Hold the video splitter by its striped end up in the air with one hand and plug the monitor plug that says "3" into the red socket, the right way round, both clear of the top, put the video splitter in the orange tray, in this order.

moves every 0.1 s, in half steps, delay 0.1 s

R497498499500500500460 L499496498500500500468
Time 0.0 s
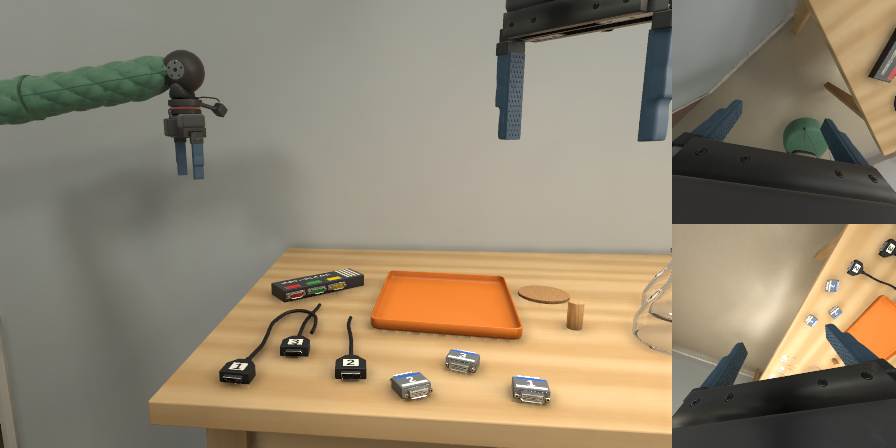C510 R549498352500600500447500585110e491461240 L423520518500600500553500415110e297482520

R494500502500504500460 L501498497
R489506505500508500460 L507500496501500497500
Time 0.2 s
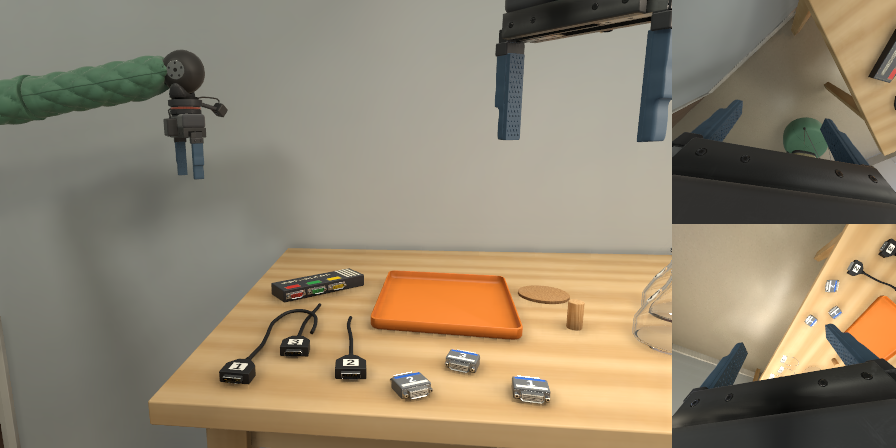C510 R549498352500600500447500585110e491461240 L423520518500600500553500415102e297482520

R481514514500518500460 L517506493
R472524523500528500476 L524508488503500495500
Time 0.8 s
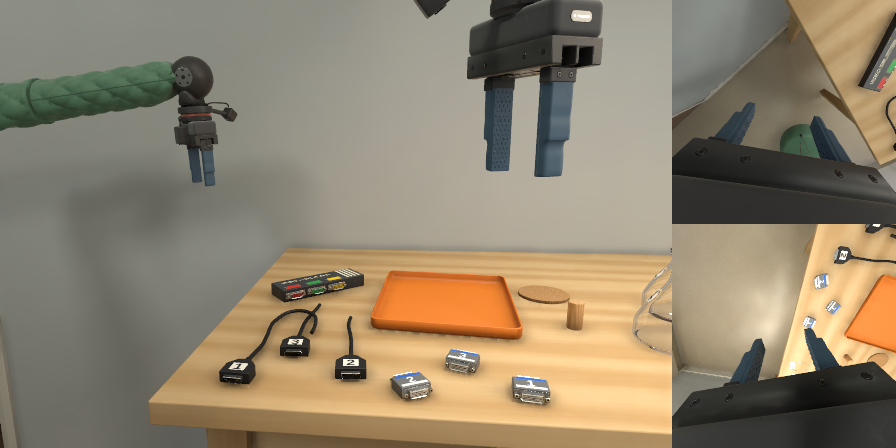C510 R541506360500600499474501596056e493462243 L431524516505600503553500415078e302483520

R458536534500540500500 L557522480505502490500
R460534533500540500500 L553522481505500490500
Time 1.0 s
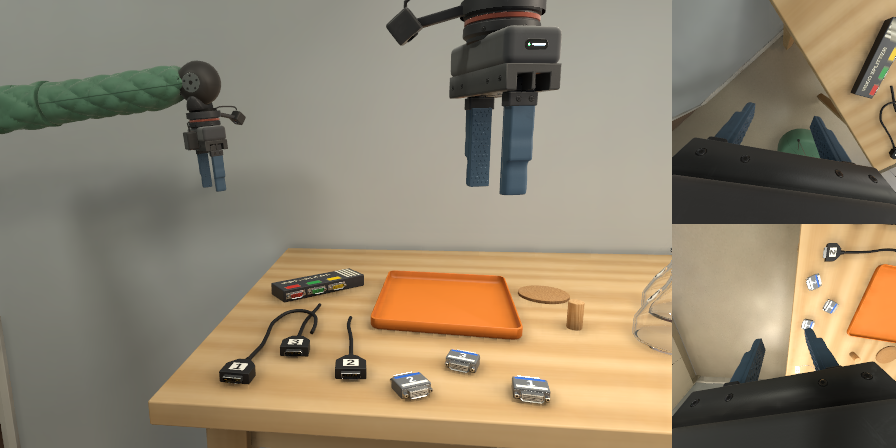C510 R536511364500600500487500599056e493462244 L438527514508600505553500415078e306484520

R459534536500538500500 L555522481505500490500e556508497
R459534536500538500500 L555522481507500489500e551502497
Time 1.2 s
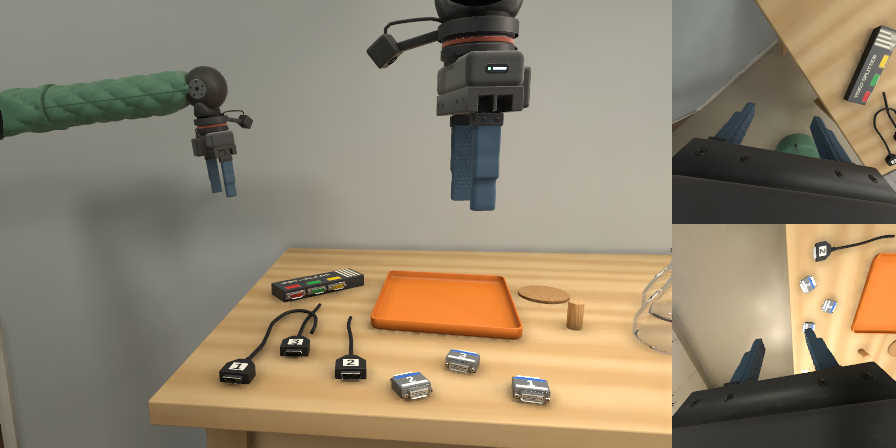C510 R532514368500600500502500600056e494463246 L443530512511599507553500415078e310485520

R460536533502538499500 L555522481507500489500e553510496
R458536534502538499500 L555522481505500490500e557512495
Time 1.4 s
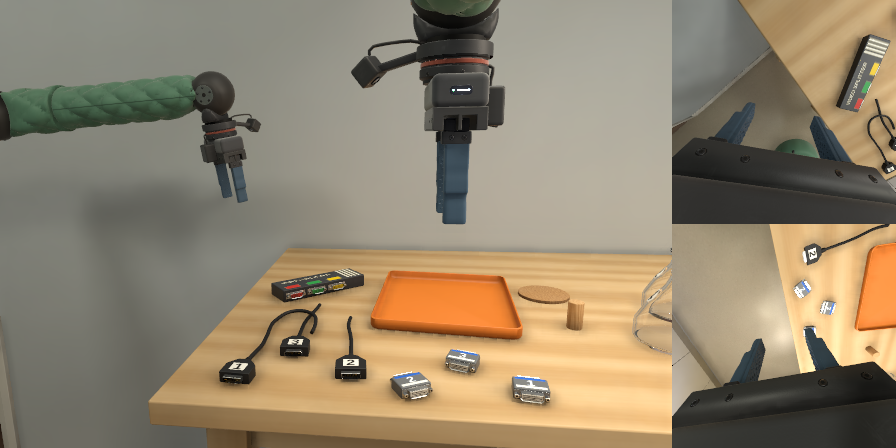C510 R528518372500600499516501599056e495463249 L449532510514599509553500415078e314484519

R459536536500538500500 L557522480505502490500e561518494
R459534536500540500500 L557522480507500489500e555518494
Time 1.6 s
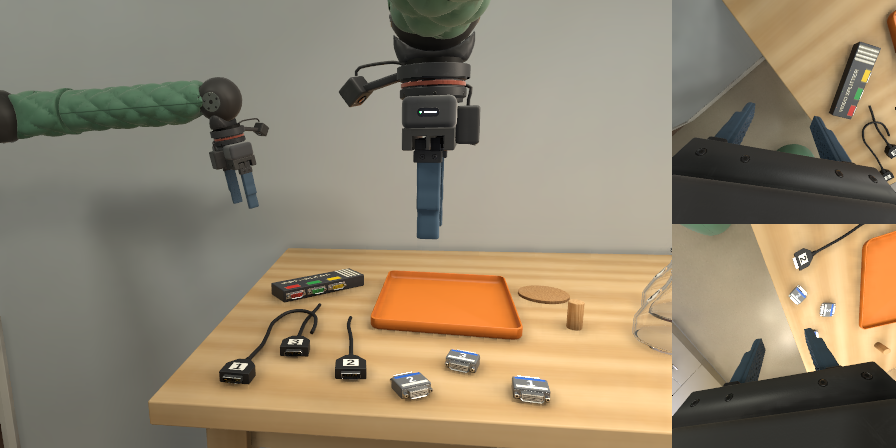C510 R524522376500600500529500596056e495463251 L455535508518598511553500415078e319485519

R461534535500540500500 L557522480507500489500e560518492
R459534536502540499500 L557522480505500490500e556514491
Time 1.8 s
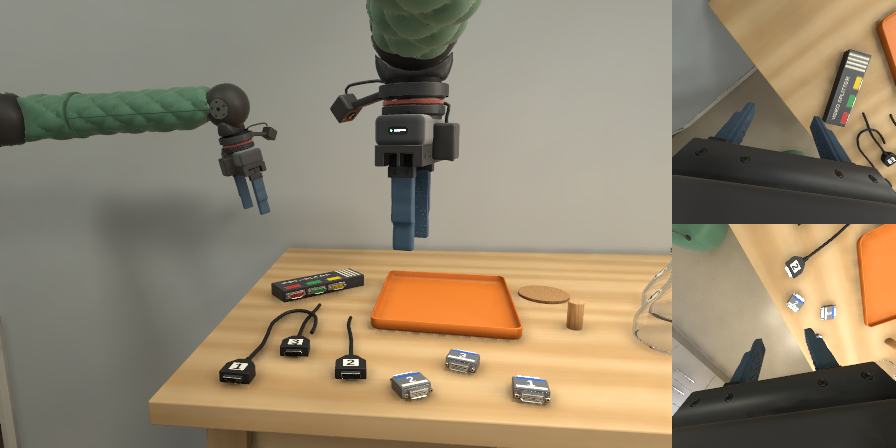C510 R520526380500600499543501590056e496464255 L461538506521597513553500415078e323487518

R459536536502538499500 L555522481505500490500
R458536534502538499500 L555522481507500489500
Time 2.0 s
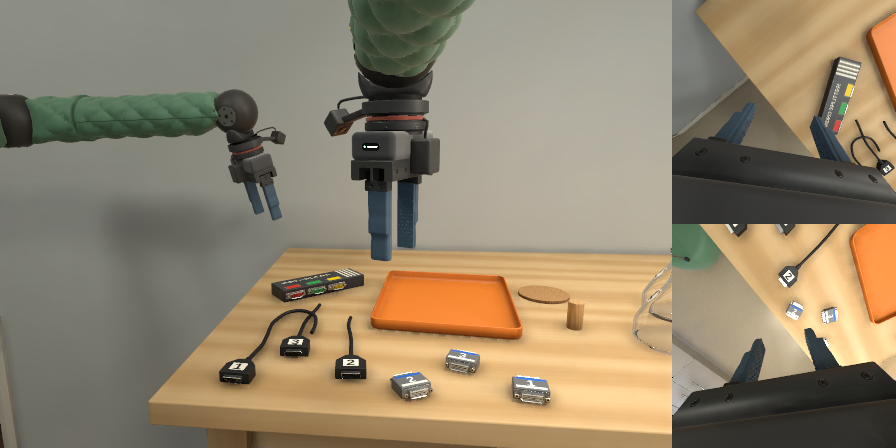C510 R516530384501600499555500583056e497464258 L467541505524596514553500415078e328487518

R459534536500540500500 L556520478507502489500
R461536535500540500500e508508554 L555522481506502492500
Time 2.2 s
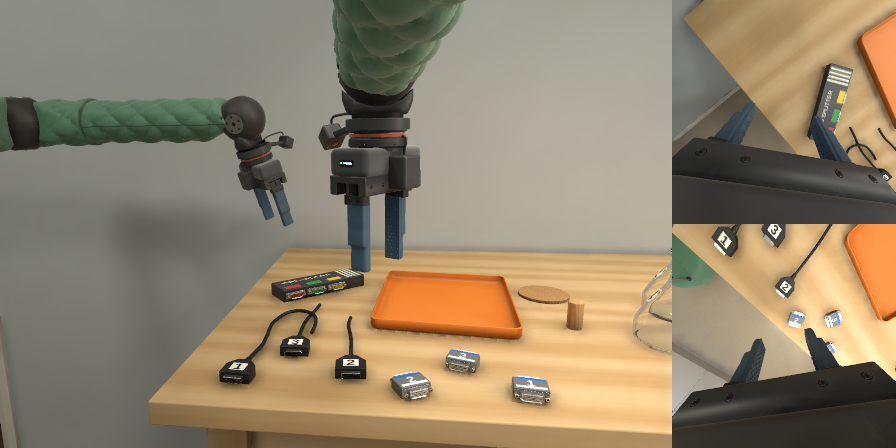C510 R512534388501600500567500575056e498465261 L473543503528595517553500415078e332489517

R459536536500538500500e508510552 L555522481506500492500
R458536534502538499500e507512550 L557522480505500490500
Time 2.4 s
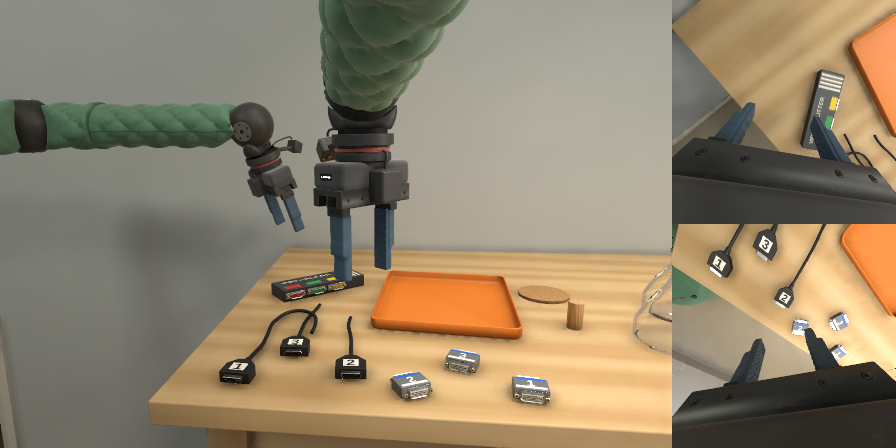C510 R508538392501600499577500564056e498465266 L479546501530594518552500415078e337490516

R457536536502540499500e506512555 L557522480507500489500
R461534535500540500500 L555520481507500489500
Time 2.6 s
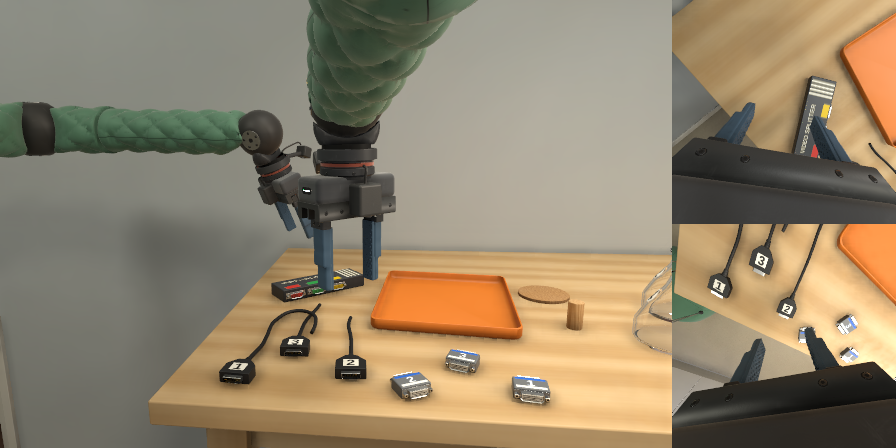C510 R504542396501600500585500553056e499465270 L485548499533592520552500415078e341492514

R459534536501538502500 L554522479507500489500
R459536536500538500500 L557522480505500490500
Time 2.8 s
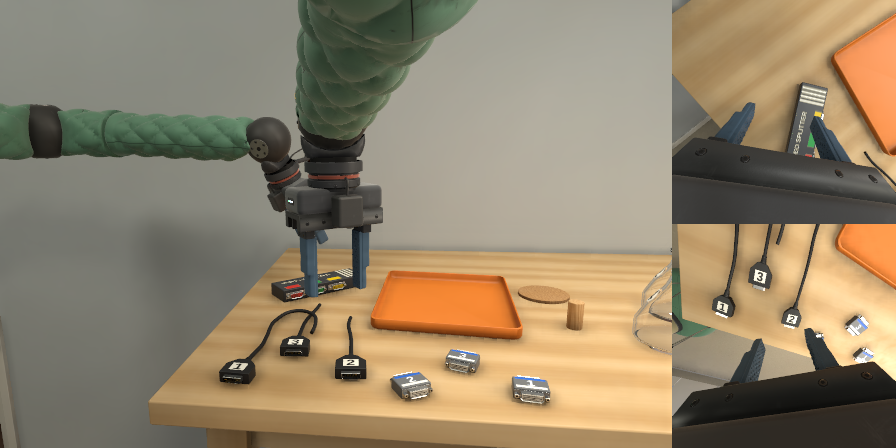C510 R500546400500600499592500540056e499466274 L491551497537590523552500415078e346493513

R461534535502538499500 L553520481505500490500
R459534536502538499500 L551516482505502490500e554516479
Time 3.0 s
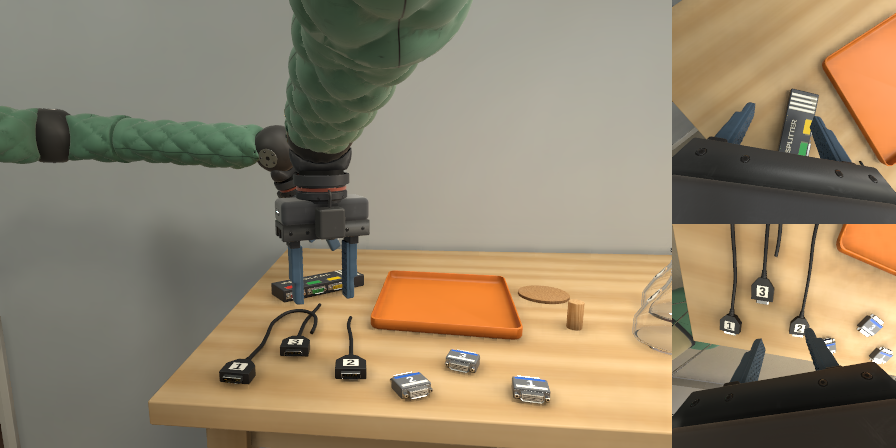C510 R496550404500600499596500527056e500467279 L497554495539589524552500415078e351495511

R460534533500538500500e501520558 L543516483506502492500
R461532531500536500500e501512558 L536510487505500494500e545518482
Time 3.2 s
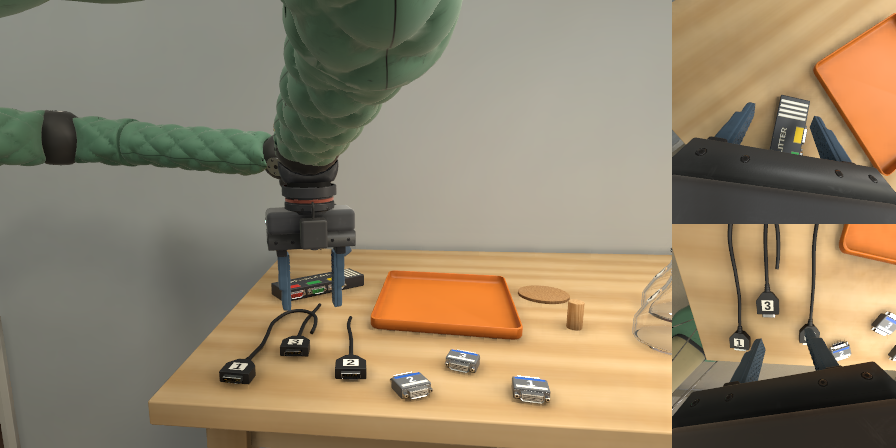C510 R492555408500600499599500513056e500469284 L502556493543587525552500414078e355496510

R469520528502530499500 L528504489503500495500e536522482
R476522516500520500500 L516510491503500495500e531520486
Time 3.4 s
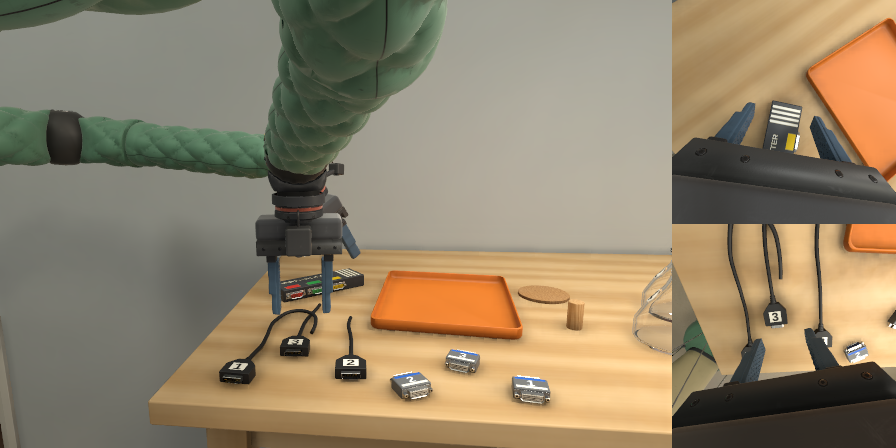C510 R488557411500600499600500501056e500468289 L506557492544586527552500415078e358496508

R486510510500512500500 L511502495e520514490
L503496497
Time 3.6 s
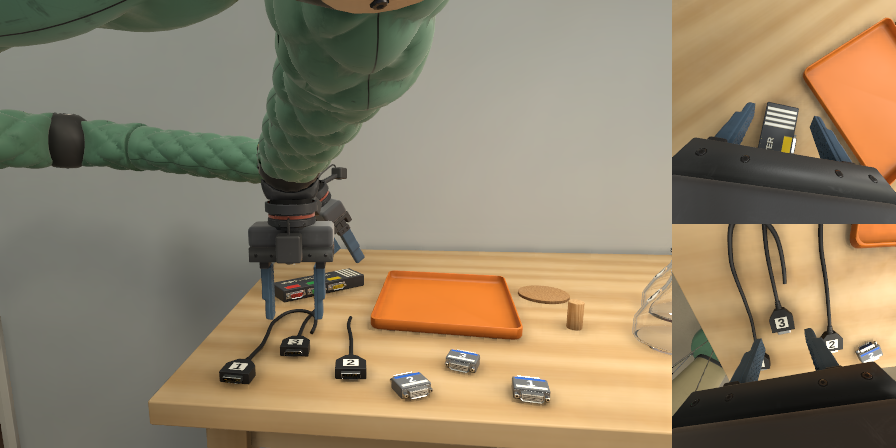C510 R486560413500600499600500494056e500469292 L508558492545585527552500415078e360498507

hold
hold
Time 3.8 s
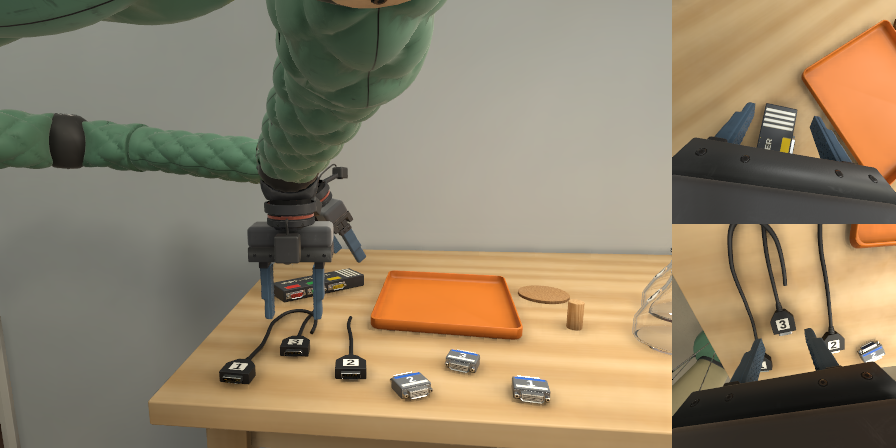C510 R486560413500600499600500493056e500468293 L508558492546585527552500415078e360498507

hold
hold
hold
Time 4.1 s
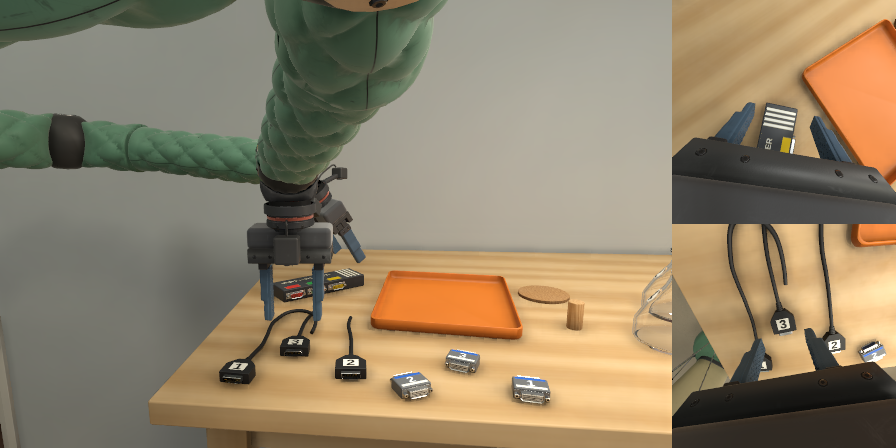C510 R486560413500600499600500493056e500469293 L508558492546585527552500415078e360498507

R499494496 L499492496
hold
hold
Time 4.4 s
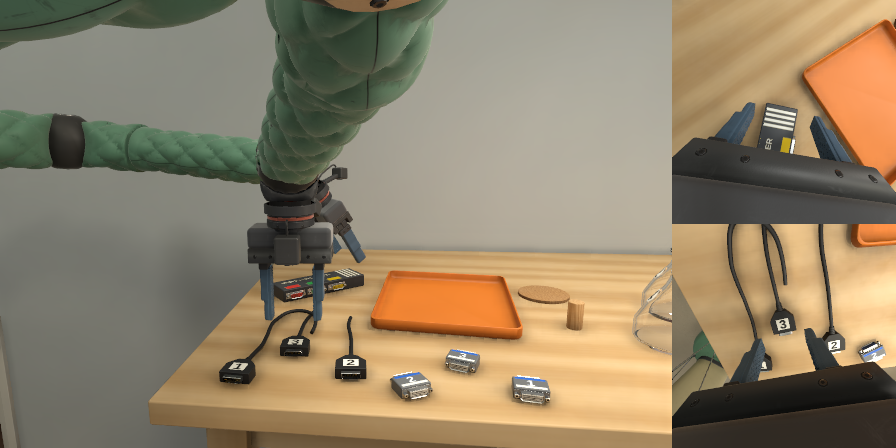C510 R486560413500600499600500493056e500469292 L508558492546585527552500415078e360498507

hold
R498508501 L497508499
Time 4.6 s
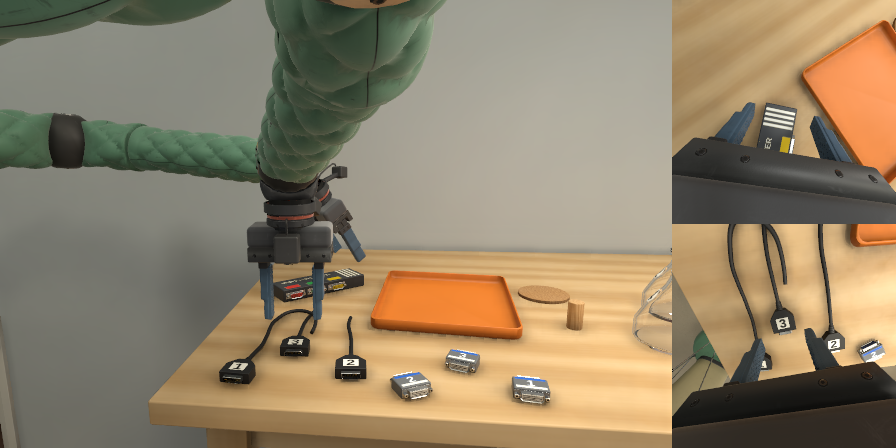C510 R486560413500600499600500493056e500469292 L508558491546585527552500415078e360498507

R498520501 L498520501
R499534503502502499500 L499536503
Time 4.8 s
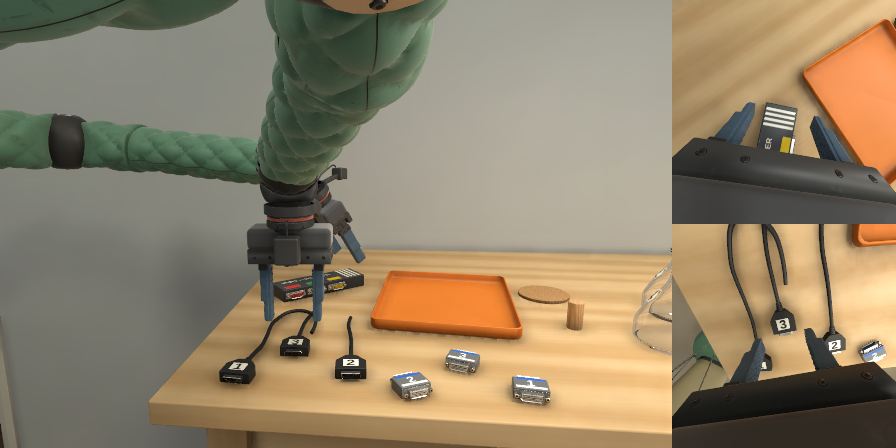C510 R486561413500600499600500493056e500469293 L508559491546585527552500415078e360498507

R501542504 L500546500
R499544503 L499546498
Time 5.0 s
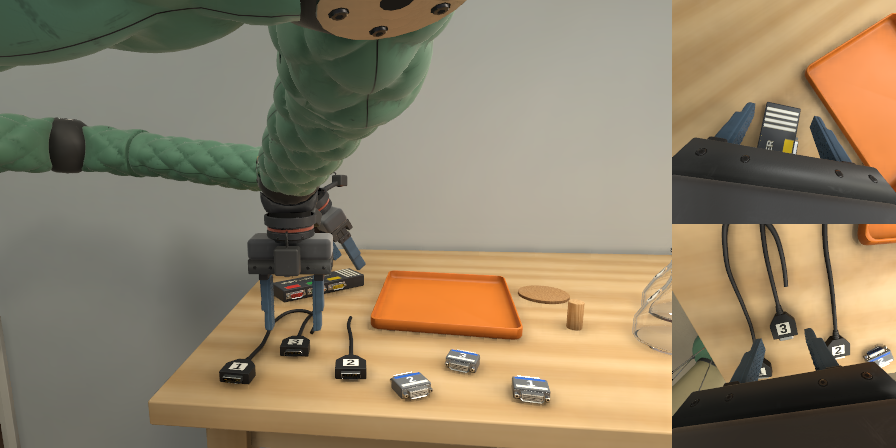C510 R486565414500600500600500493056e500471293 L508564492545585527552500415078e360500507

R498538501 L499536498e520520490
R499524498 L497524499e516518491
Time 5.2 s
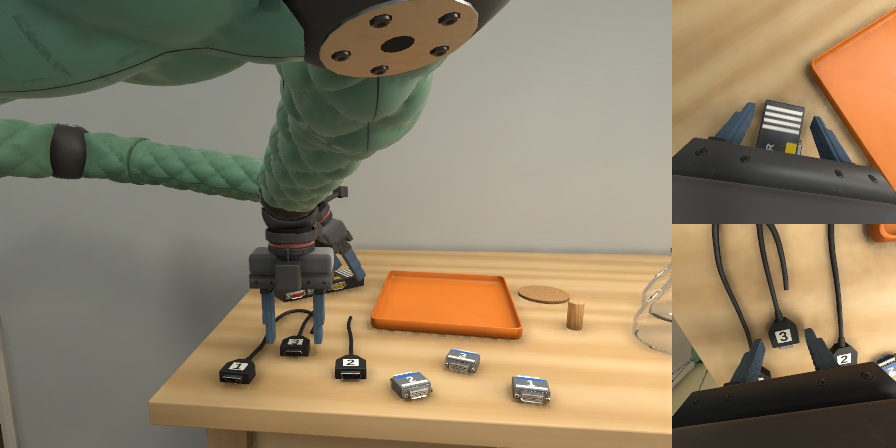C510 R486570414500600500600500492056e501474294 L508569492545585527552500415078e361503507

R499514496 L497514499500500500500e516516491
hold
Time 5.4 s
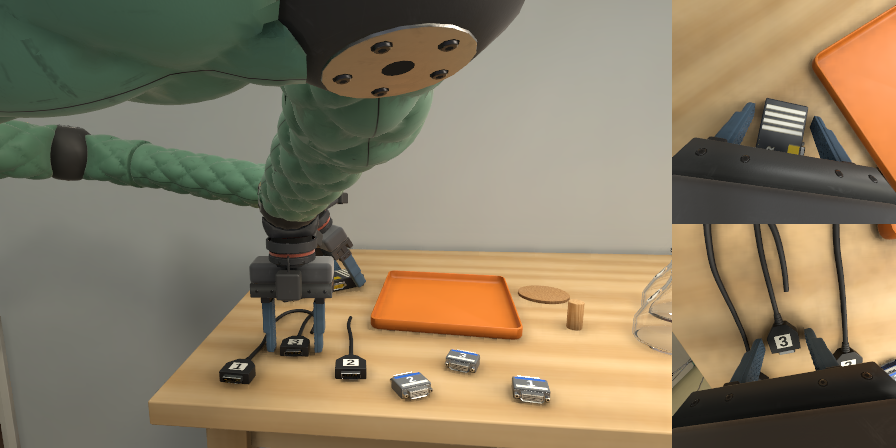C510 R486572414500600500600500492056e501476295 L508571492545585527552500415078e361504506

R497500499 L499498498
hold
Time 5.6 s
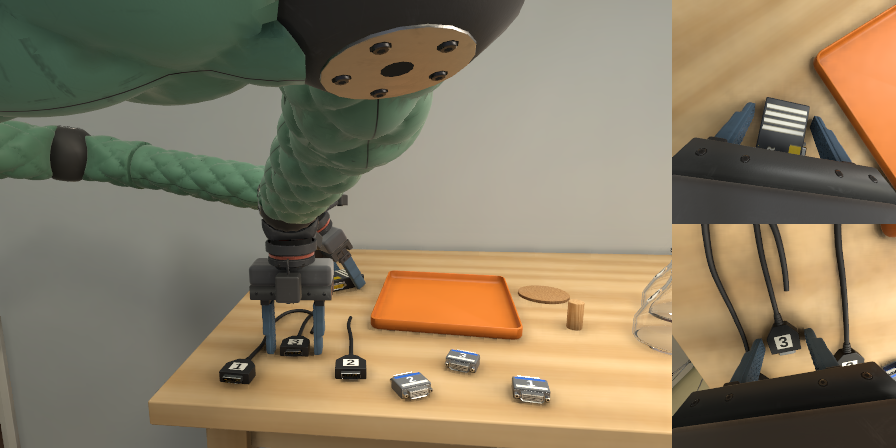C510 R486573414500600500600500492056e501476295 L508572492545585527552500415078e361504506

hold
R499498498501500502460 L499496498500500500460
R499498498500500500460 L499496496500500500460
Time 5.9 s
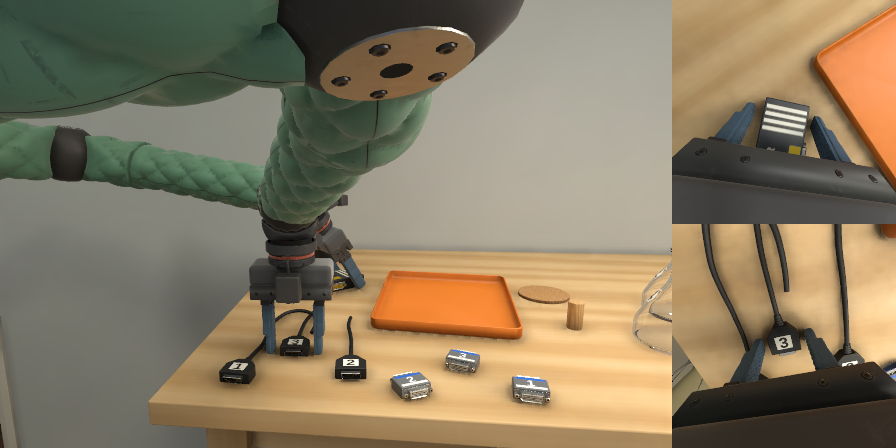C510 R486573414500600500600500492056e501476295 L508572492545585527552500415078e361504506

R499496498500500500460 L499496496500500500460
R497496499500500500460 L499496498500500500460
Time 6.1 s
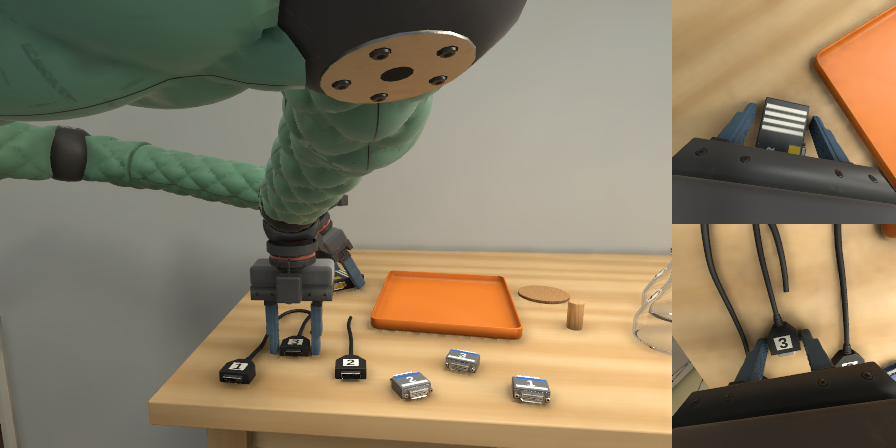C510 R486573414500600500600500492039e501476295 L508572492545585527552500415063e361504506

R499496496500500500490 L497496499500500500460
R499498496500500500490 L497496499500500500490
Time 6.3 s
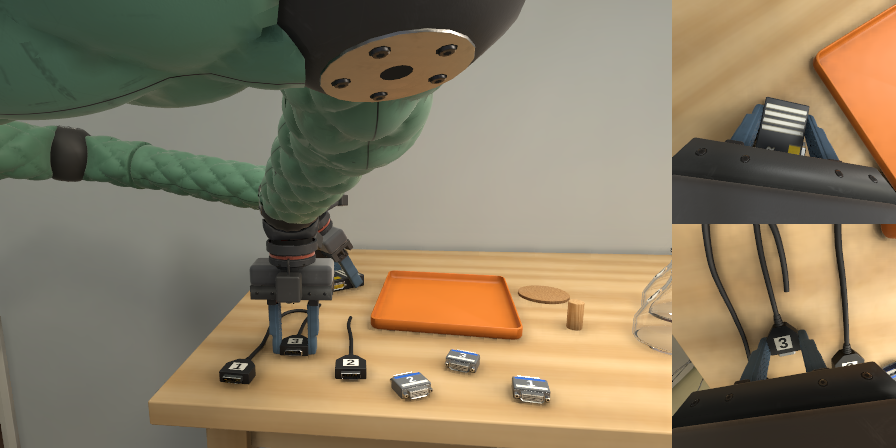C510 R486573414500600500600500492039e501476295 L508572492545585527552500415056e361504506

R499496498500500500490 L499496498500500500490
L499496498500500500490
hold
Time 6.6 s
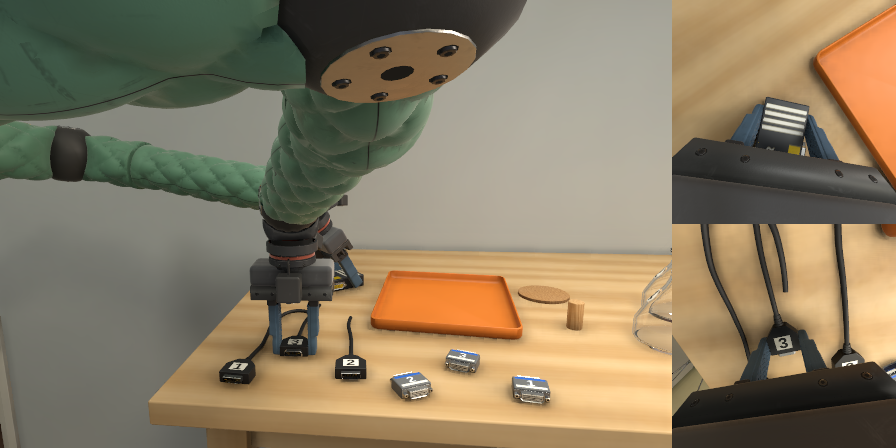C510 R486573414500600500600500492039e501476295 L508572492545585527552500415056e361504506

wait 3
R499492498 L499486498
R499484496 L499474496
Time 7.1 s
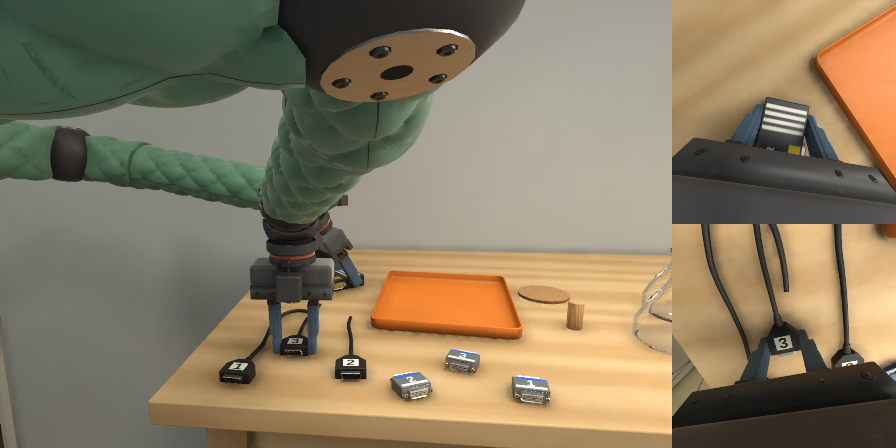C510 R486573414500600500600500493039e501476295 L508572492545585527552500415056e361504506

R496474487 L501460496496500499500
R492468475 L501452491493498498500
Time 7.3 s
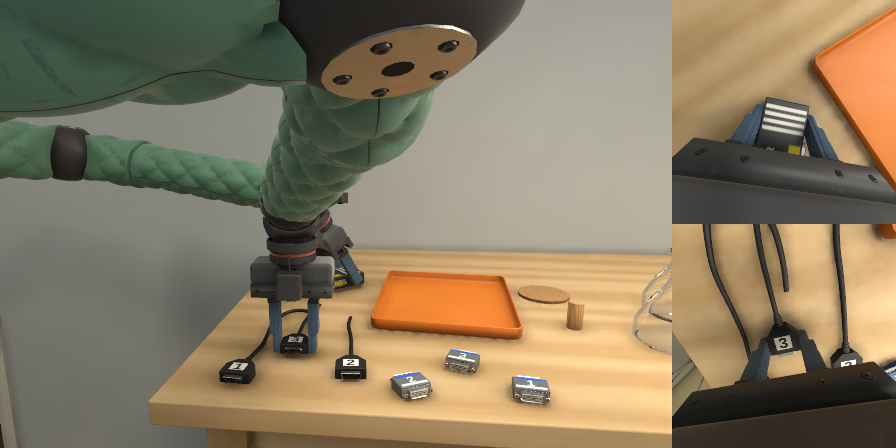C510 R486572414500600500600500492039e501476295 L508570492545585527552500415056e361504506

R488466455 L505450488489496497500
R485466438e501486449 L507454481482496495500
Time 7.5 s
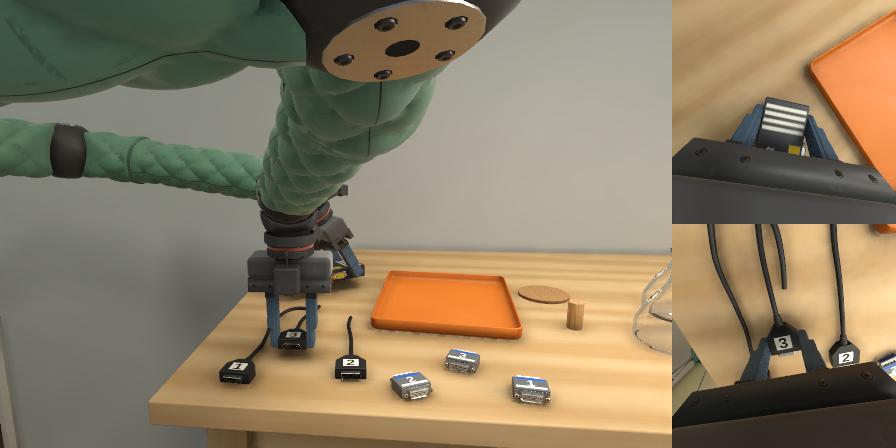C510 R485569412500600500600500492039e501474292 L508566492546585525552497415056e360502507

R483464432503500501500e501486441 L510468478477496493500e511508496
R485458438505500503500e499490437 L513478475474494491500
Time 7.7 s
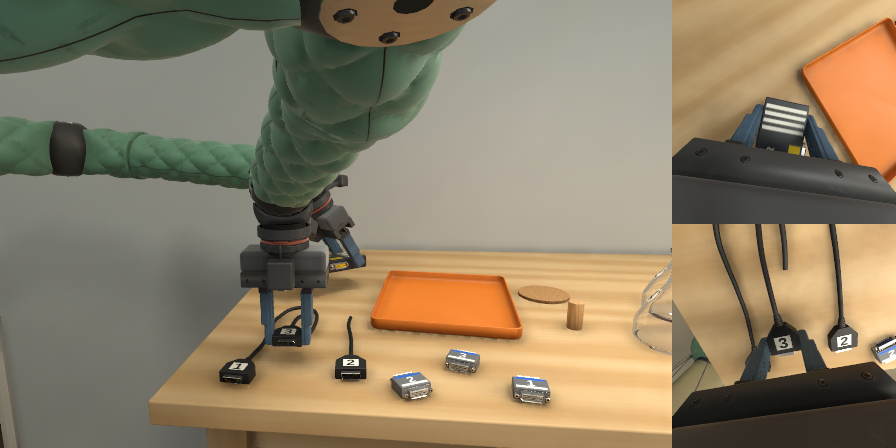C510 R484566406500600500600500492039e501472286 L509561490547586521554491416056e360502507

R494450462510498505500e499498444 L517482474472494492500
R505446490516498510500e500506452 L517486474472494490500
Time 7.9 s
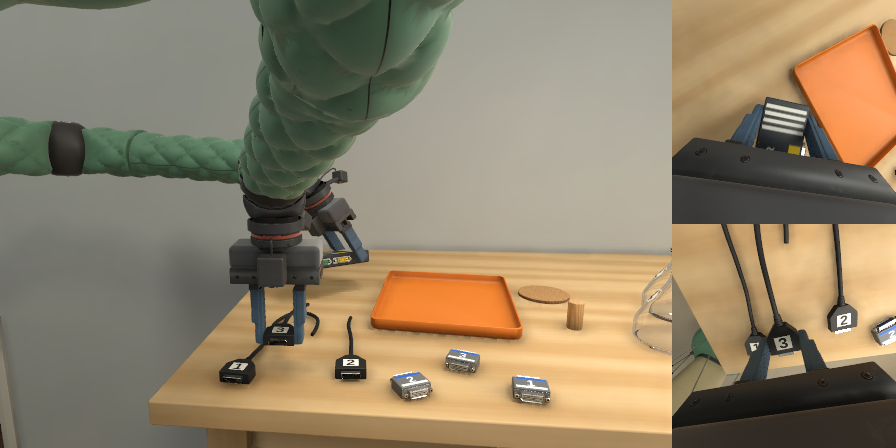C510 R482562400500600502600501493039e500470278 L511559488549586514555482418056e360502507

R516448518525498513500e501520462 L517486474472494490500
R525454532530498516500 L515484474472492490500
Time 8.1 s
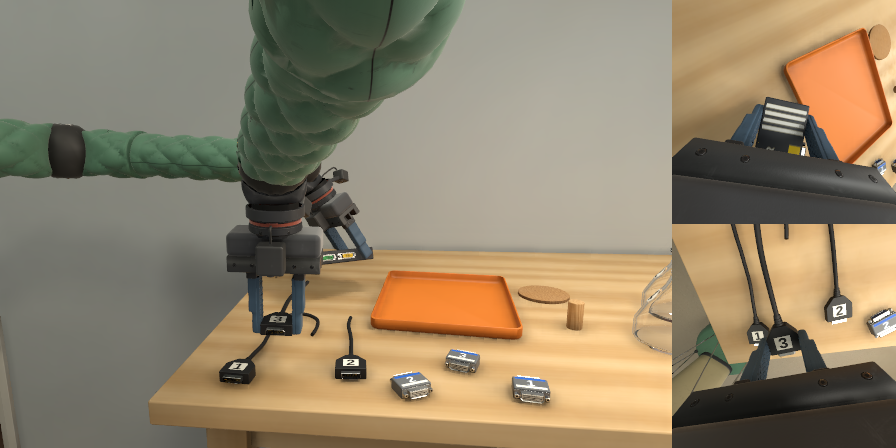C510 R482556398496600507600504494039e500469273 L513558485552585507556472422056e360504507

R526460538533496517500 L515484474472492490500
R527460540535496518500 L515484474472494490500
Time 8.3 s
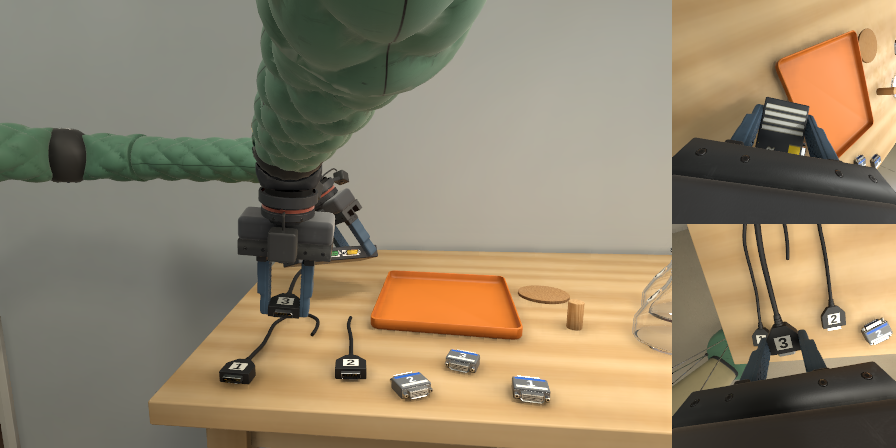C510 R485552401491598517599510495039e500471268 L514556483554584500557463427056e360506507

R530458541536498516500 L515484474472494490500
R530456541536498516500 L515484474472494490500
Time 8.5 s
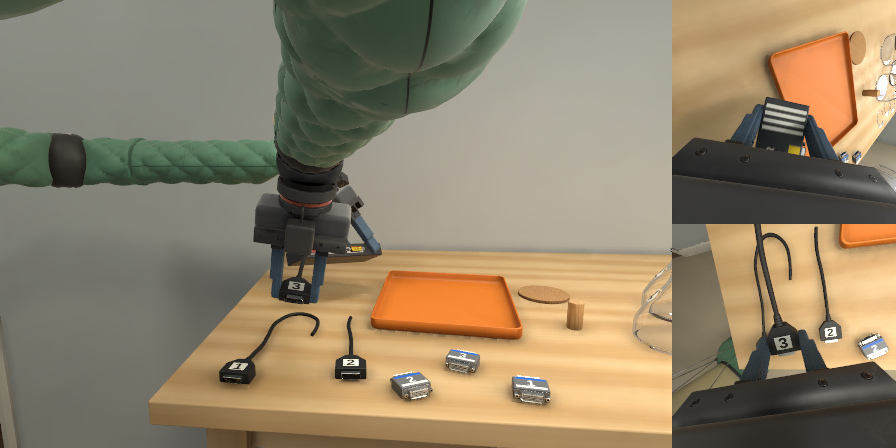C510 R488548406485595529599517498039e500475264 L516555480557582493558453433056e359509506

R527456540536498516500 L515482474472494490500
R527456540535498518500 L515482474472494490500
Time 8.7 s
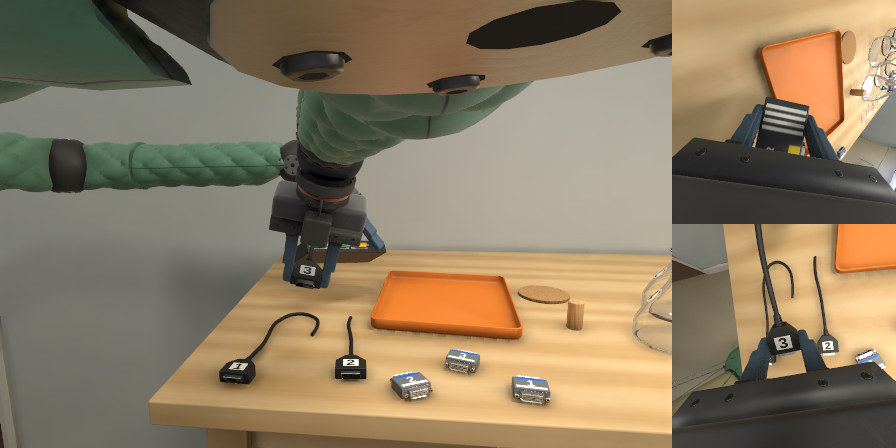C510 R491544410479589540598522501039e500479262 L518554477560578486557445439056e359511506

R527458540535496518500e503552501 L515482474472494490500e513532488
R529456539535496518500 L515482474472492490500e513530488
